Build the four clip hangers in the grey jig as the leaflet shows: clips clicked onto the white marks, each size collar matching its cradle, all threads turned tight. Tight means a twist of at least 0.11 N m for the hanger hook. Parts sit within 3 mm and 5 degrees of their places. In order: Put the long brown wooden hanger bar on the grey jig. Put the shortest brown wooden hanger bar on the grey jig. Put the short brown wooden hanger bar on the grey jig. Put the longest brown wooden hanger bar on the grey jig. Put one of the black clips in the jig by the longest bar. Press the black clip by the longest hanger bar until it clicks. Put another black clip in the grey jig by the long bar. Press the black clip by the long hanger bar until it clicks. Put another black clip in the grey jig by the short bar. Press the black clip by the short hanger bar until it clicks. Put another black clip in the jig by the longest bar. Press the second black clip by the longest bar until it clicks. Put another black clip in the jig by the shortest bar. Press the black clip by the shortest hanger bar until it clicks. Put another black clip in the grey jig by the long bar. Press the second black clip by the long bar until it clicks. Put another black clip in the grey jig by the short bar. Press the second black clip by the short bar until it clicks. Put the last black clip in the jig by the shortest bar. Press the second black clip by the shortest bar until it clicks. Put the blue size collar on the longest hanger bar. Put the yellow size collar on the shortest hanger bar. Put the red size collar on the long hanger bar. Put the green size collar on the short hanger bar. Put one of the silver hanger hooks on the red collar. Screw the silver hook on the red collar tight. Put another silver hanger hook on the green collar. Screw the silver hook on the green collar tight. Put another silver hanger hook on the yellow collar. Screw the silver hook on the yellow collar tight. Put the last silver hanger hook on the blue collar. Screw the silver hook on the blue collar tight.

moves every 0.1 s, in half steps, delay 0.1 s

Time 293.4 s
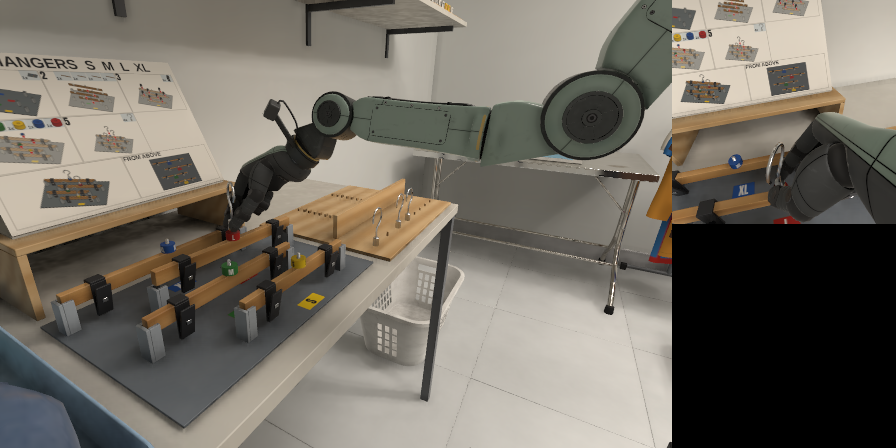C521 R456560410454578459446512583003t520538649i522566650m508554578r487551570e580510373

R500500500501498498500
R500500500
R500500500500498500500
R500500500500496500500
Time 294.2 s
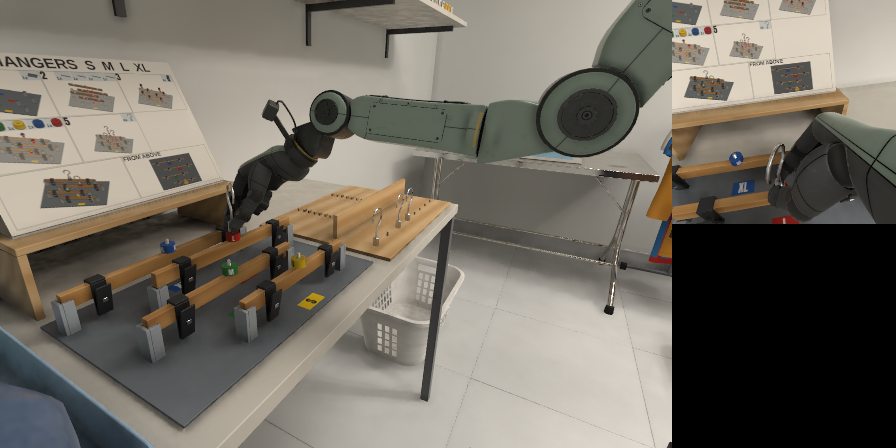C521 R456561409457580458443512581003t520538649i522566650m508554578r487551570e579509373

R500500500501498498500
hold
R500498500502498501500
R500500500502496501500
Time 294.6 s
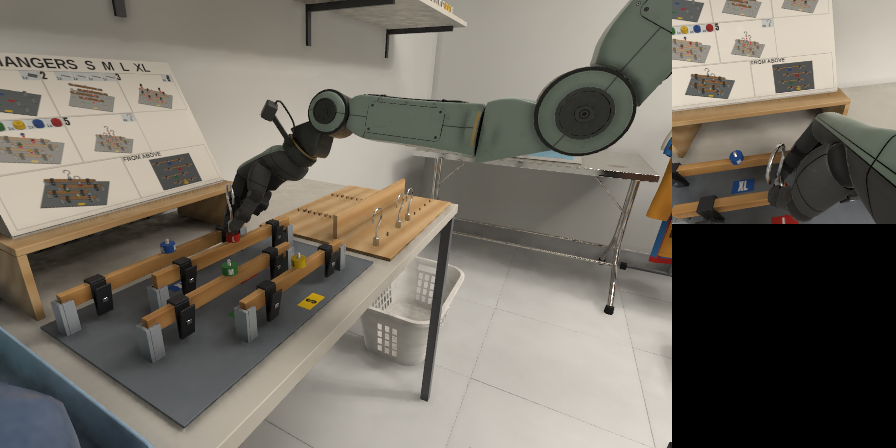C521 R456561409458580458442512581003t520538649i522566650m508554578r487551570e578509374

R500500500
R498498499501498498500
R500500500501498498500
R500500500
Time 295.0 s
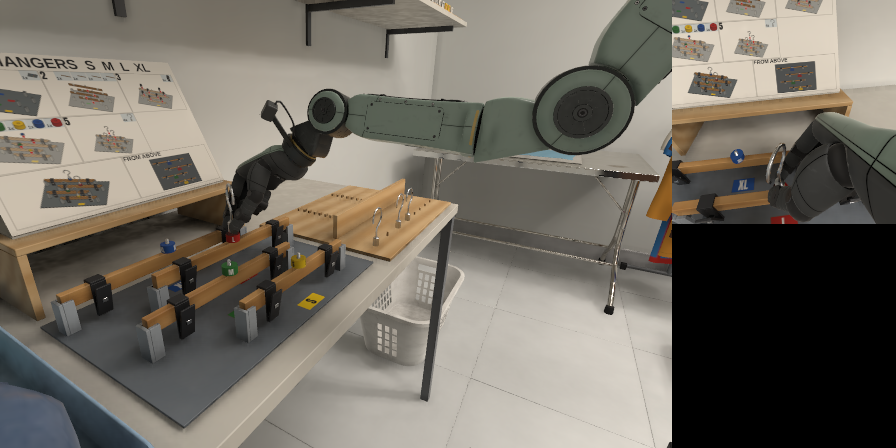C521 R456561409459581458440512579003t520538649i522566650m508554578r487551570e578509374

R500500500500498500500
R500500500501496498500
R500502500
R500506500
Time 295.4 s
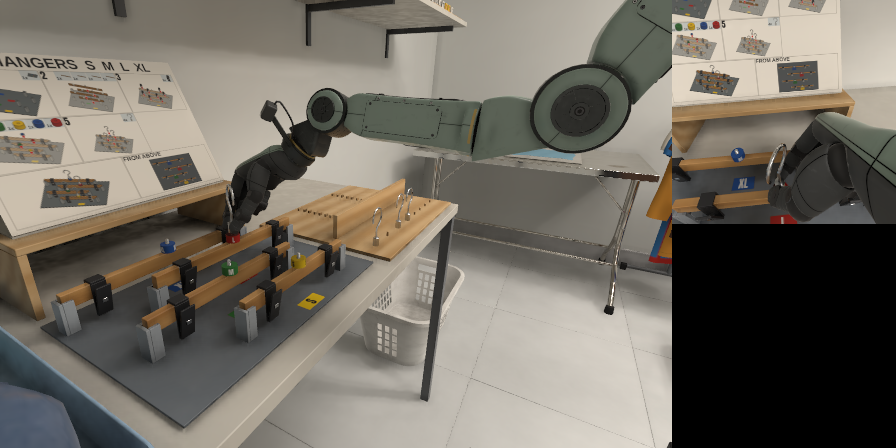C521 R456561409461581457439512578003t520538649i522566650m508554578r487551570e577508374

R500508500
R500506500
Rm500500501
Rt500508498i501493498m500499500r500500499
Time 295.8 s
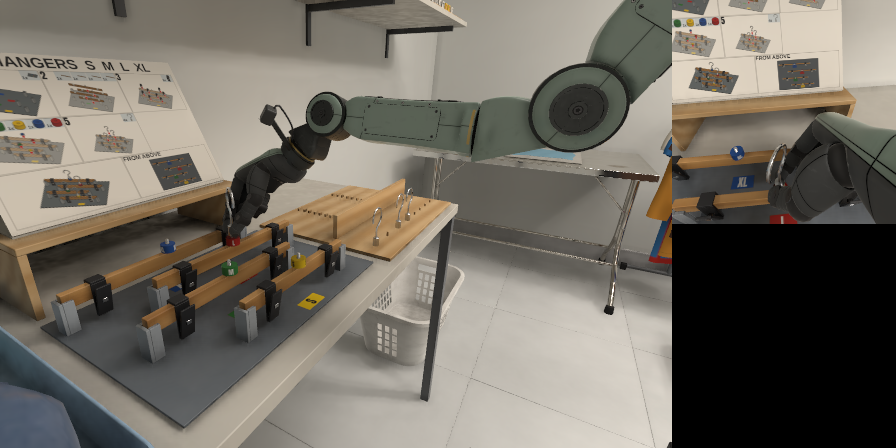C521 R456563409461581457439512578003t520538649i522566650m508554578r487551570e577508375

Rt500509497i501492497m500500499r500501499
Rt500510497i501491497m500500498r500501498
R500500500t501511497i502489496m500501498
R502504501t501512497i502488496
R502506501
R502506501499500502500
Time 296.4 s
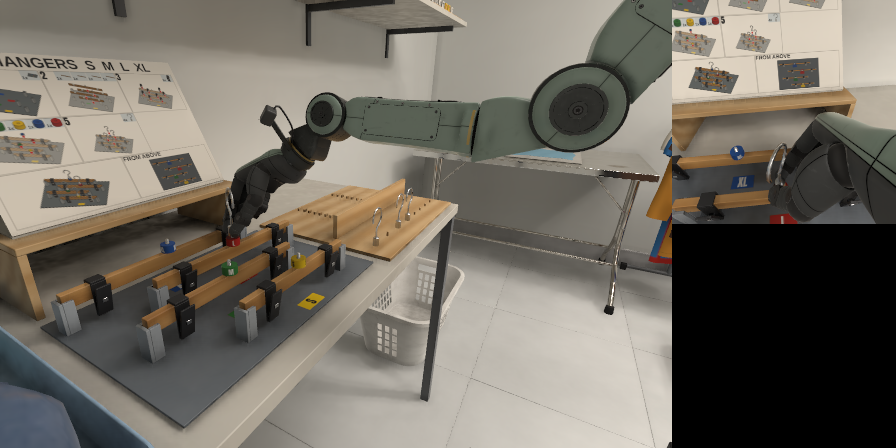C521 R456563409461581457439512578003t520538648i522566650m508554576r487552568e577508374

R502506501
hold
hold
R500500500
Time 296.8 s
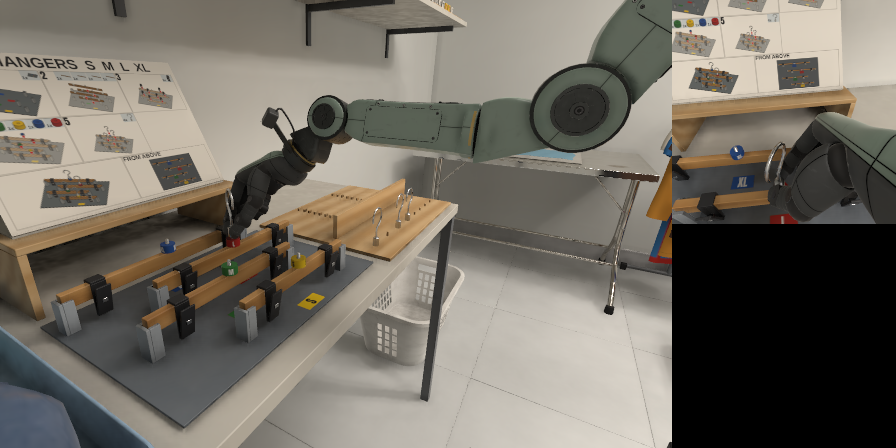C521 R456563409460581457439511578003t521538648i522565650m508554576r487552568e577508375

R500496500
R500494500
R502492501
R502492501
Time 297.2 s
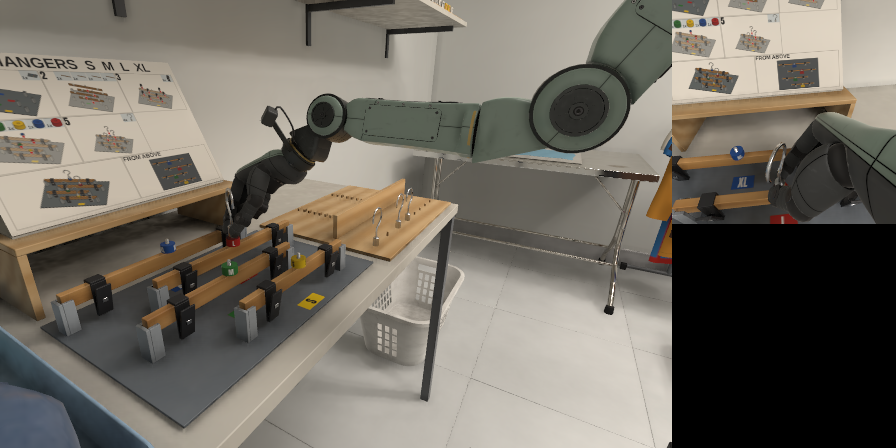C521 R456563409460581457439512578003t521538648i522565650m508554576r487552568e577508374

hold
hold
hold
R498504499t500506498i501494498
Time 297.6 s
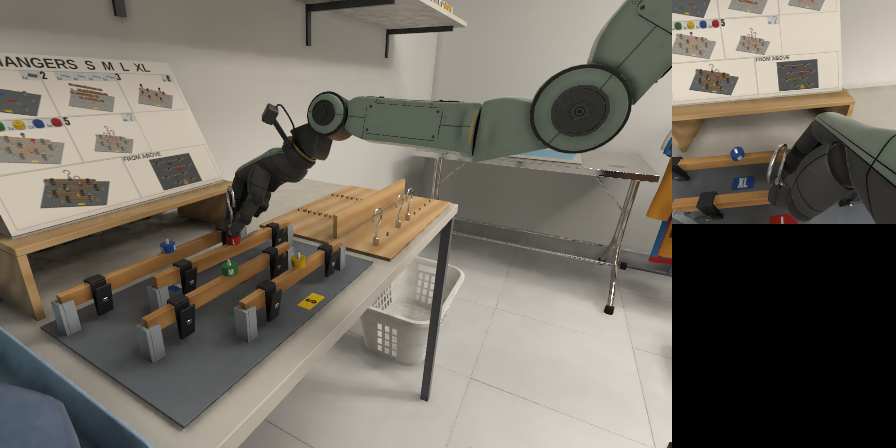C521 R456562409460581457439512578003t520538648i522565650m508554576r487552568e577508374

R498506499t500499500i500499500
Ri500501500
hold
R500500500t501500500i500501500
Rt500499500i500501500
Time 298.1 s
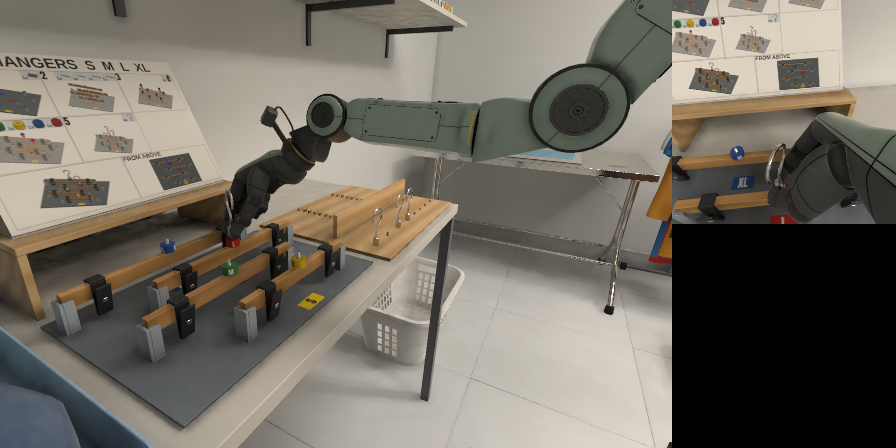C521 R456563409460581457439512578005t520536649i522567650m508554576r487552568e577508375

Rt500495500i499505500m500500501r500500501
Rt499492500i498512499m500501504r500498505
Rt499494500m500498508r500499506
Rt499498500i499507500m500496507r500499506
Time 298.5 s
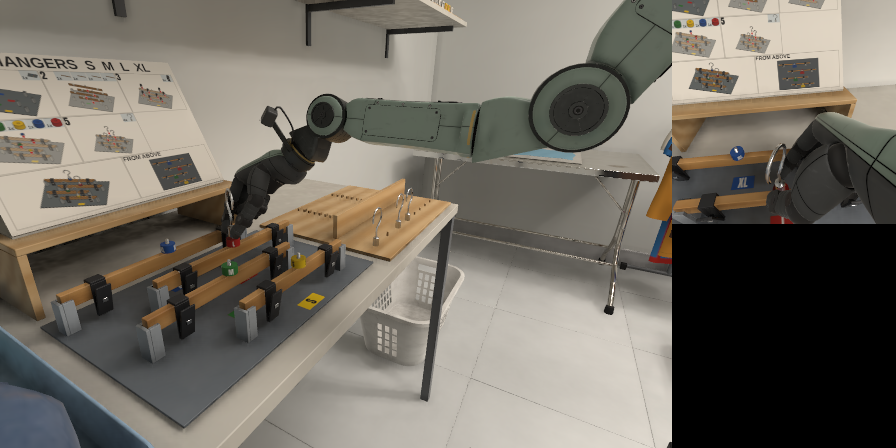C521 R456563409460581457439512578015t520530649i521575650m508555579r487550571e577508375

R502498501t500505500i500498500m500499509r500498508
R506480506t500507500
R513460512t500506500i500496500
R519438519t500501500i500500501
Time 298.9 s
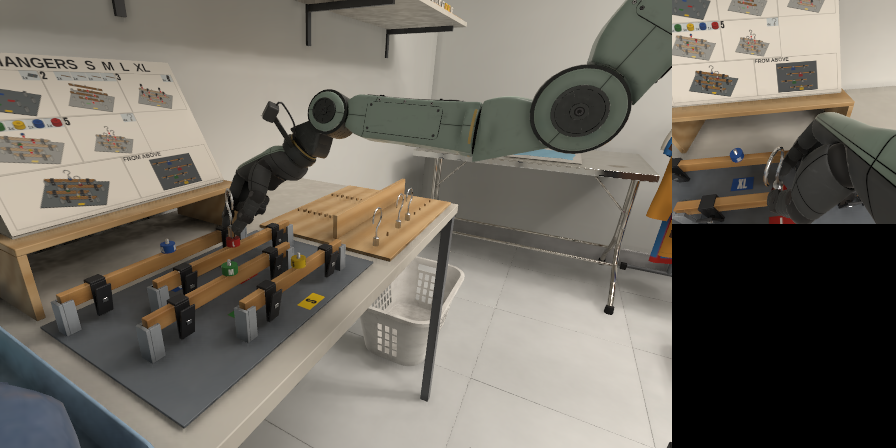C521 R457560410460581457439512578011t520535649i521576650m508553589r487548580e578508375

R522422524t500504499i500496499m500500499r500500499
R515402519501500498500t500501500i500499500m500500501r500501500
R506396508505496497500i500498500m500500501
R495416496520480496500t501504499i501495499m500500499r500500499
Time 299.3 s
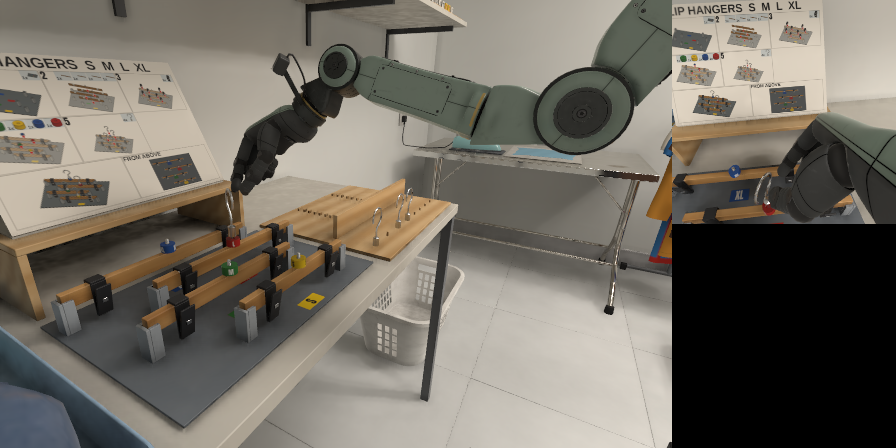C521 R461542414460582458439511579007t520537648i521574650m508553589r487549580e580509376

R490448486535464494500t500499500i500499500m499500500r500499500
R486474483540456492500t500500501i500502500
R486490485541454490500t499499501m500500501r500500501
R486498485540452487500
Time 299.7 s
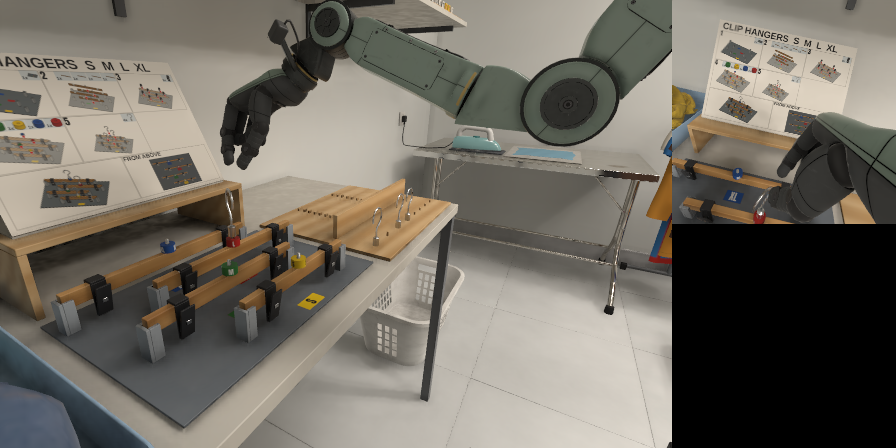C521 R459532412474593472420496560007t520537649i521573650m507553590r487548580e575506376

R486500485536450484500
R486500485533452481500
R488506486529454480500
R490524486521466486500
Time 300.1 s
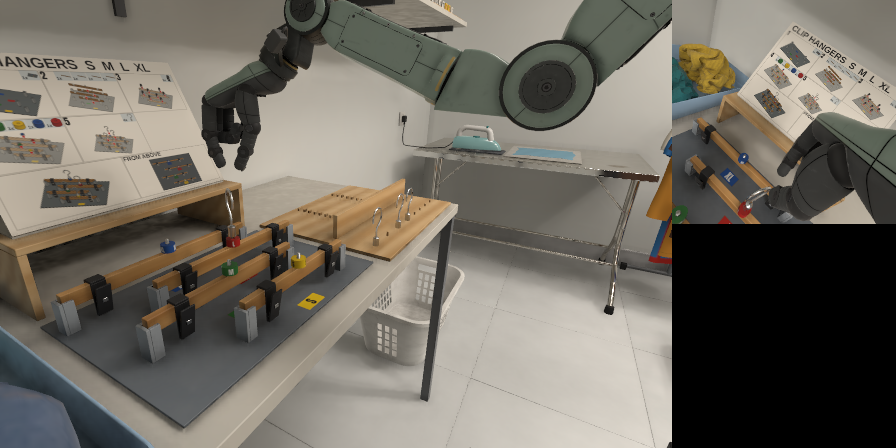C521 R457533410494600493403496526007t519538649i521574650m508553590r487548580e568502377

R493538489511480491500
R498526493
R499506497
R500500500500500500500
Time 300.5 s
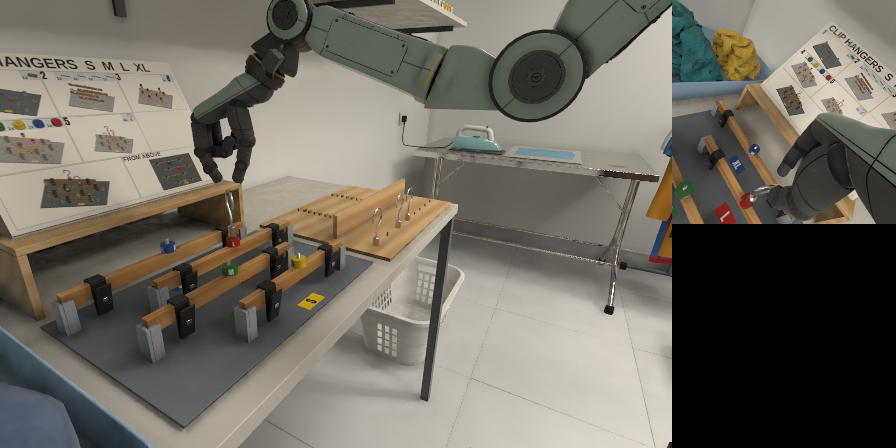C521 R456538408500600500401500512007t519538649i521574650m508553590r487548580e564499377

hold
R500504500
R501516498500498500500
R501528498
R500526500501512503500
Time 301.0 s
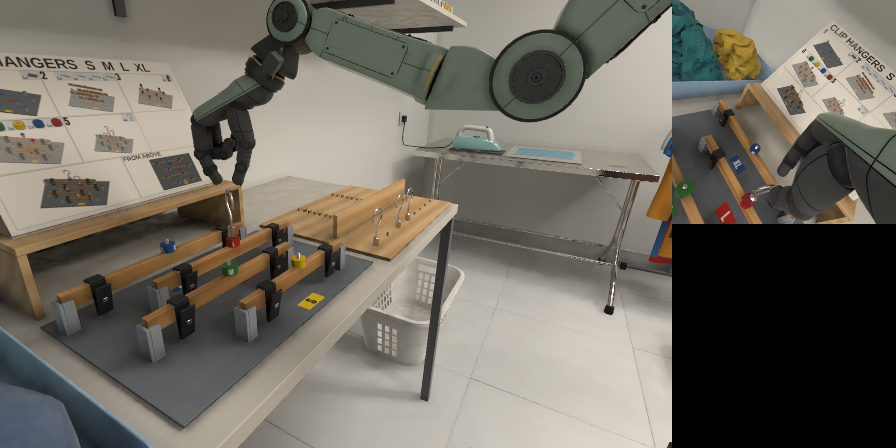C521 R456540408501600500401501511007t519538649i521574650m508553590r487548580e564499377

R500518500501530503500
R501510498500546500500
R503504499500558500500
R501502498500562500500
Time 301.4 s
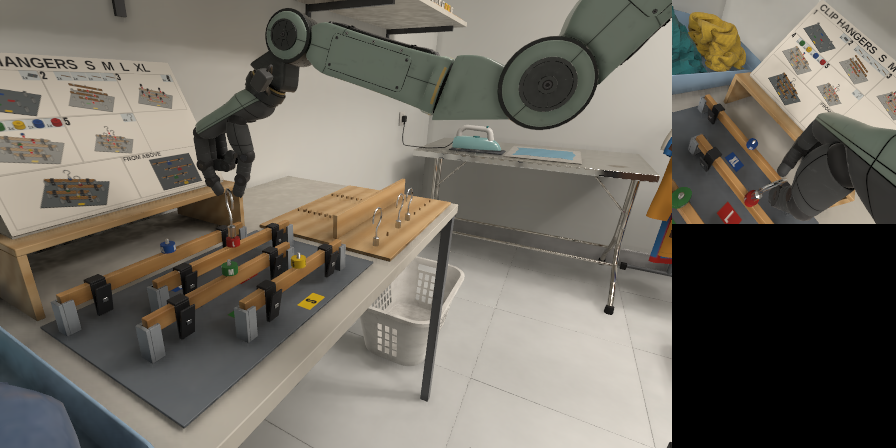C521 R456544408500600500405500531007t519538649i521574650m508553590r487548580e565501374

R500502500502564501500
R499500502502566501500t501500500
R500500500501568498500
R500500500501568498500
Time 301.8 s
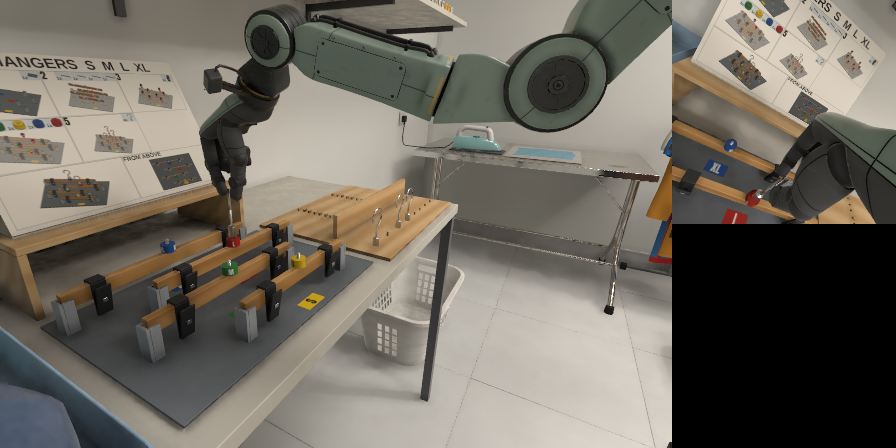C521 R456545408499600500431500572007t519538649i521574650m508553590r487548580e563501368

R498500499503570499500t501501500
R500500500503570499500i499500501
R500498500501566498500t501501499
R501498498500562500500i499500500
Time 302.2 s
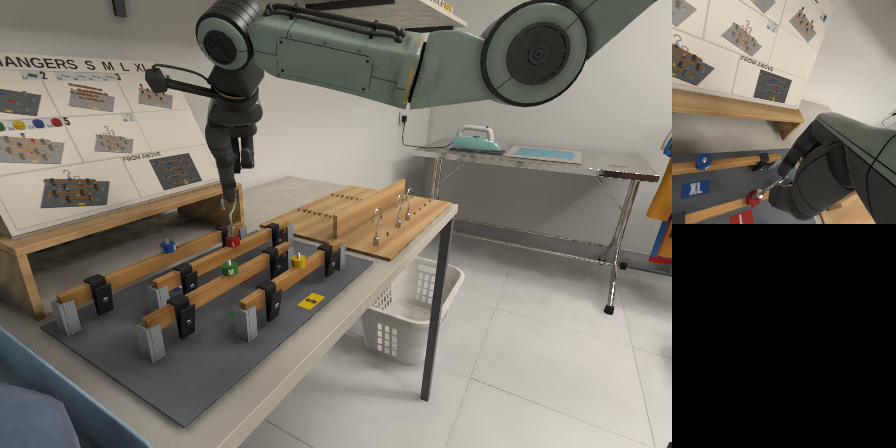C521 R456545408499600500476500597007t519538649i521574650m508553590r487548580e552493365

R503498499501560509500
R505500497505560523500
R507500498507558525500t501501500
R505500497503552516500
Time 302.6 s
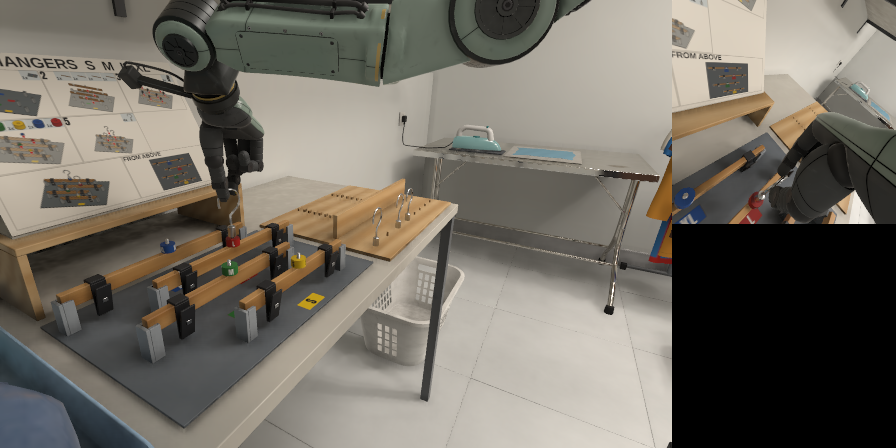C521 R456545408494600502517499599007t519538648i521575650m508553590r487548580e544484363

R501500498502542507500
R498500499501524503500
hold
Rt501501501
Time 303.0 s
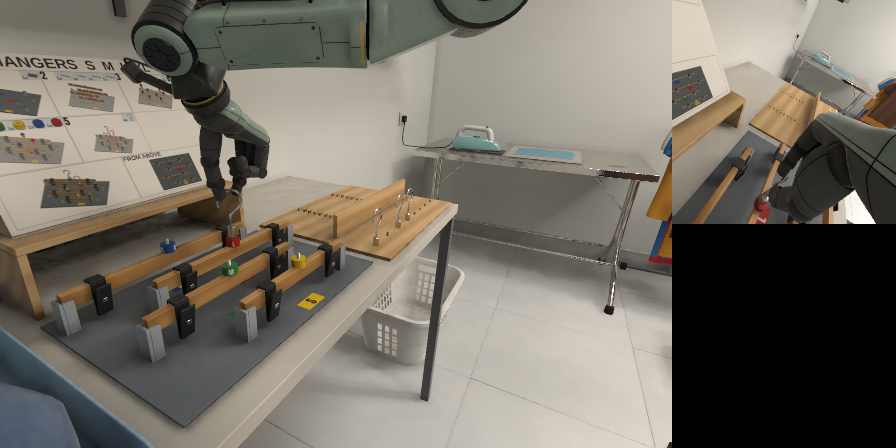C521 R456545408484598509551500586007t520538648i521575650m508553590r487548580e537476363

R502498501
hold
hold
R499498502499486497500t500500499i500500499
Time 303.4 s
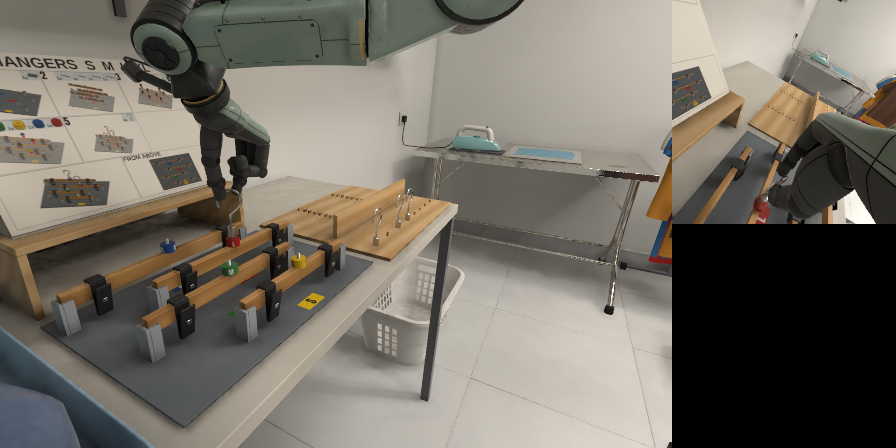C521 R456545408485598509552500586007t520538649i521575650m508553590r487548580e537475363

R499494502498466493500
R499490502495454488500
R497488503494444479500
R495490503495440475500i500500501
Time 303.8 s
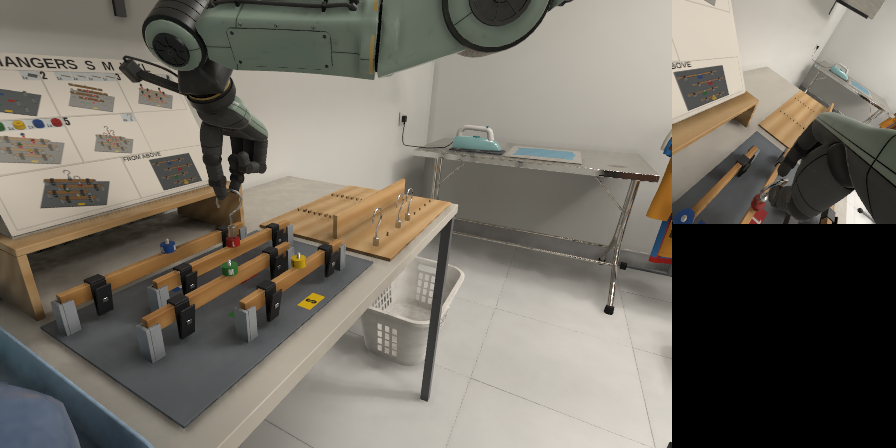C521 R456544408489599504532500595006t520538648i521574649m508553590r487548580e542482363

R496490501499440483500
R498490499500442494500
R502490501500442500500
R502490501499438502500
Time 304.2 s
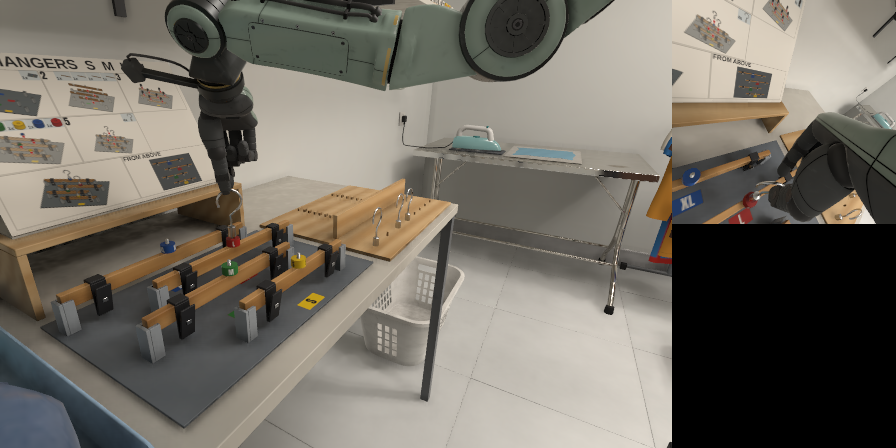C521 R456541408501600500487500599006t520538648i521574650m508553590r487548580e548489364

R502492501499432502500
R499496502499430502500
R499500502498432499500
R500500500498434499500
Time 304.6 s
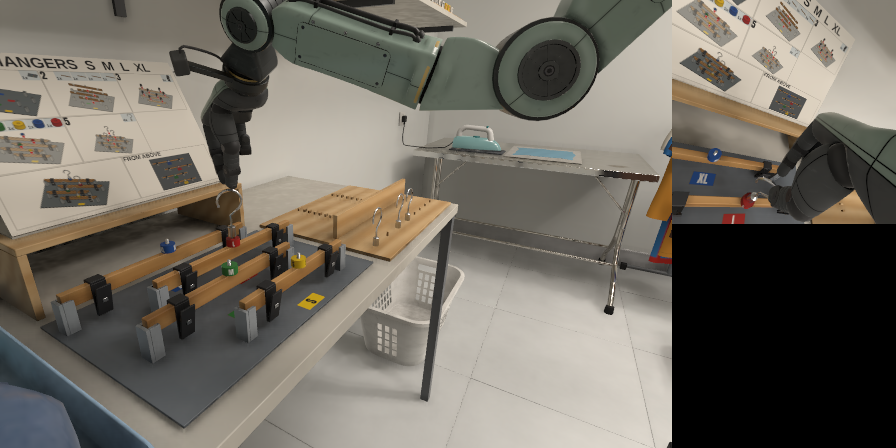C521 R456540408501600501440500580006t520538648i521574650m508553590r487548580e560499367

R500500500497434501500
R500500500497436501500
R499500502497436501500
R499502502497436501500
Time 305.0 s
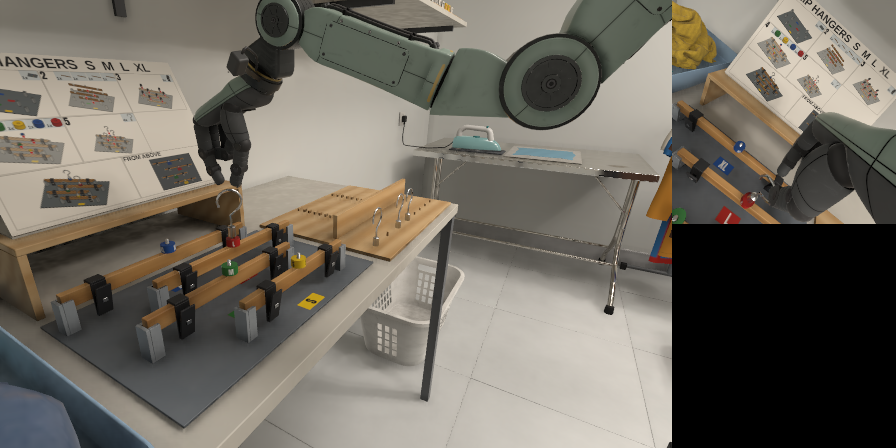C521 R456539408501600501409500541006t520538648i521574650m508553590r487548580e564501372

R500502500497436501500
R498500499498434499500
R500500500498432499500
R500500500498434499500
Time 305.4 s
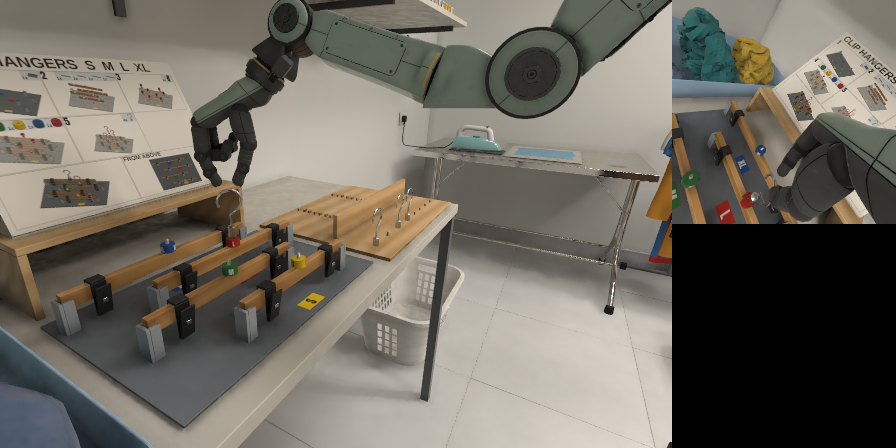C521 R456540408500600501400500499006t520538648i521574650m508553590r487548580e562498380

R500500500496434499500
R500498500496434499500
R500498500501434503500
R503498499506434506500
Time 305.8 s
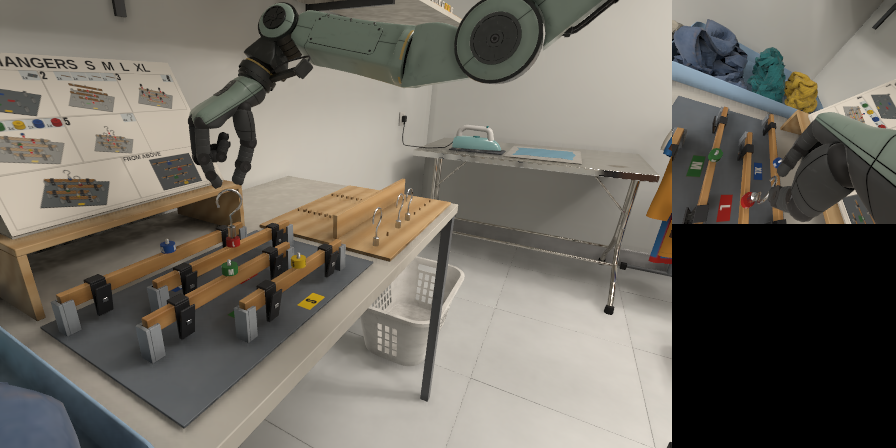C521 R456540408500600501417500445006t520538648i521574650m508553590r487548580e554487388

R506498495510436514500
R508500496514436521500
R509510499514438530500
R508520501514444536500
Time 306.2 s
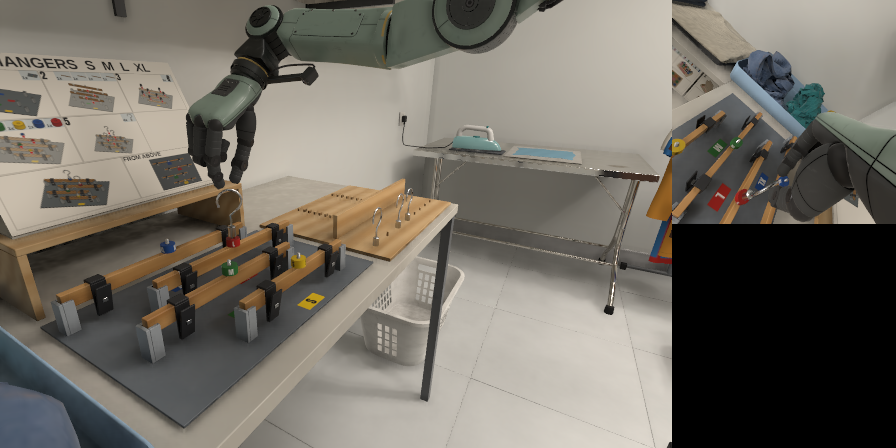C521 R456540408487599507454500411006t520538648i521574650m508553590r487548580e548478392

R506524500505472516500
R497518501496510486500
R491508501492540472500
R492504499490558474500
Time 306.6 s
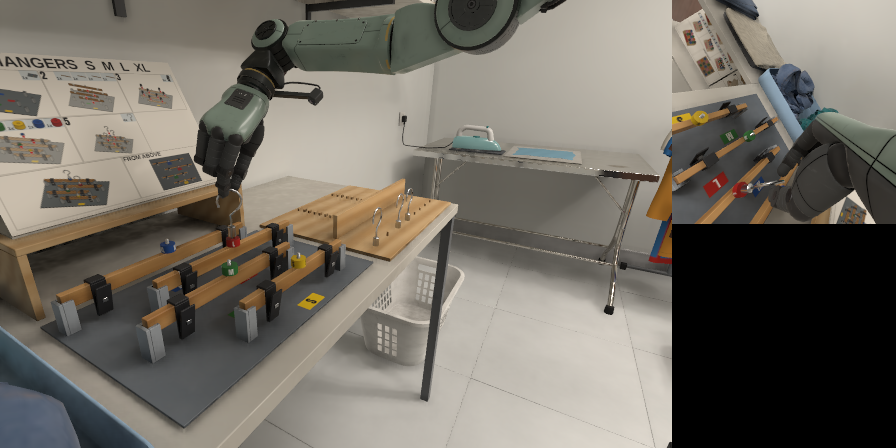C521 R456544408476597507472500404006t520538648i521574650m508553590r487548580e548477393

R496502501488566477500
R497498501485568481500
R497500501485566487500
R497500501494560494500
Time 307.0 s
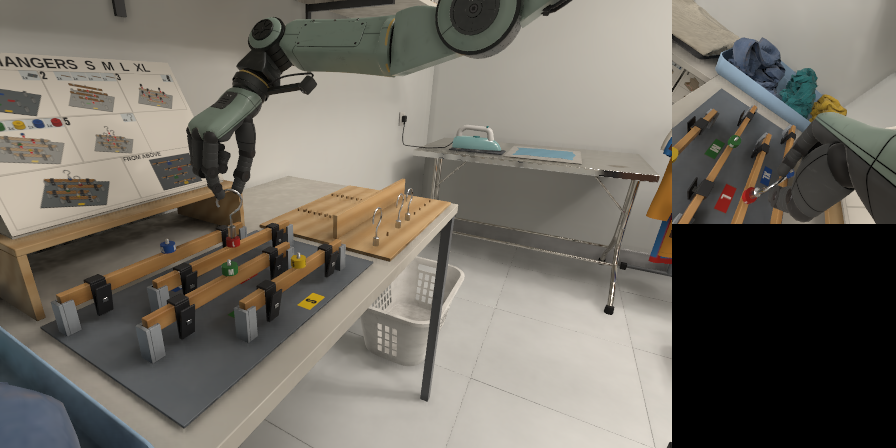C521 R456544408497600503431500427007t520538648i521574650m508553590r487548580e550481391

R500502500498556499500
R501502498502558501500t500500501
R501500498502562501500
R500500500502564501500i500500499
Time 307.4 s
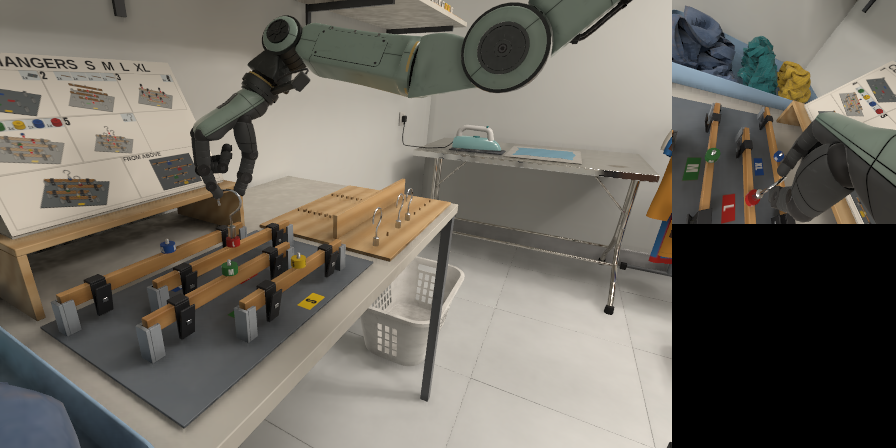C521 R456545408501600500406501465007t519538649i521574650m508553590r487548580e559493385

R500502500502564501500t500501500
R500502500502564501500
R500502500502564501500i499500500
R500502500502562501500t501502499
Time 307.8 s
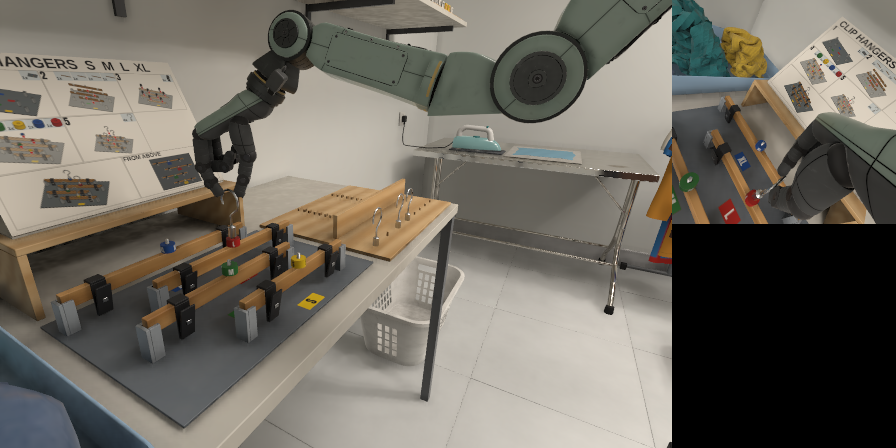C521 R456544408500600500401500514007t519537649i521574650m508553590r487548580e565500376

R500502500503562499500
R500502500501562498500
R501502498501564498500
R501502498503566499500
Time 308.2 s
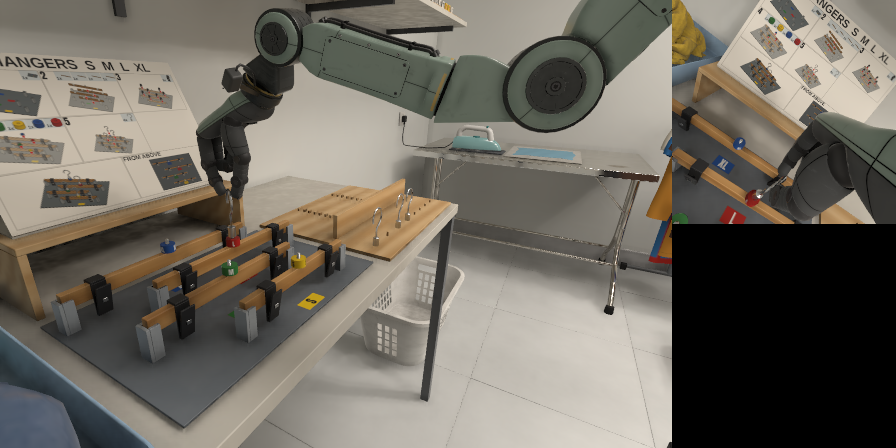C521 R456545408500600499419500558007t519538649i521575650m508553590r487548580e564502370

R500502500503566499500t501500500
R498500499503568499500
R500500500501570498500
R501500498501566498500i499499501
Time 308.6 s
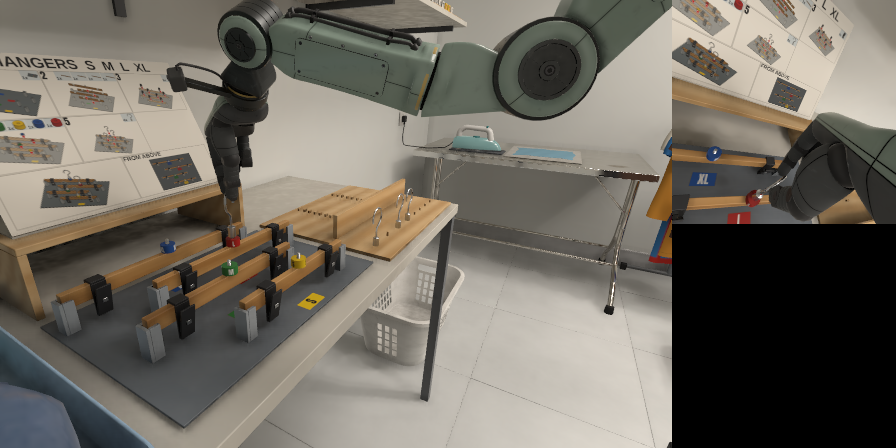C521 R456545408499600500458500591007t519538649i521575650m508553590r487548580e557497366

R500500500501562496500
R501500498502560501500i500498500
R504500499504562514500
R507502498505562525500
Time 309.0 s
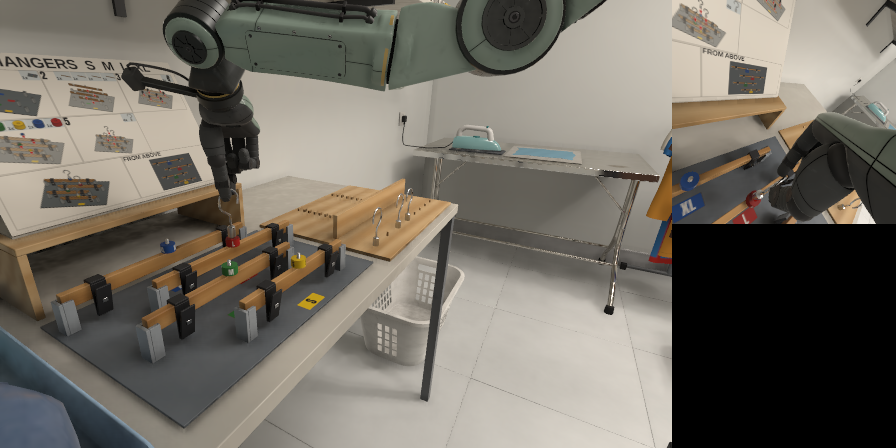C521 R456545408498600500505500600007t519538649i521574651m508553590r487548580e545485364

R506500495504556520500
R503500497505550512500t501501500
R501498498503532505500i499500500
R500500500500512500500
